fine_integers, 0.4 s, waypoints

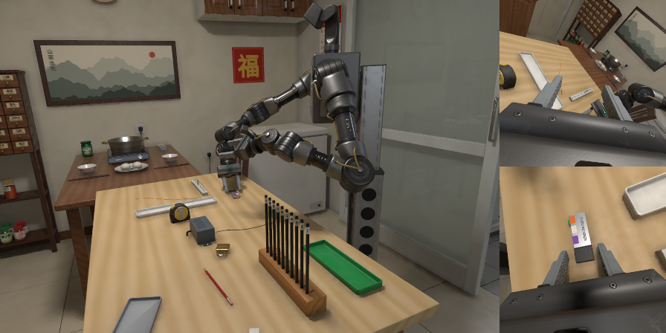R 493 115 819, -27 58 -77, 91 42 0, 52. L 467 300 1050, 91 -36 -20, -26 -87 41, 71. Base. Camera 182 1491 1309, 16 -95 -26, -99 -15 -4
49324,11537,81904,-13535,-21165,-4908,5200,46695,30032,105002,21079,564,15845,7100,0,0,0

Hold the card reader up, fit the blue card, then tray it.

49350,11606,81787,-13547,-21179,-4912,1200,46692,30034,104984,21077,569,15841,7100,-1,-2,1
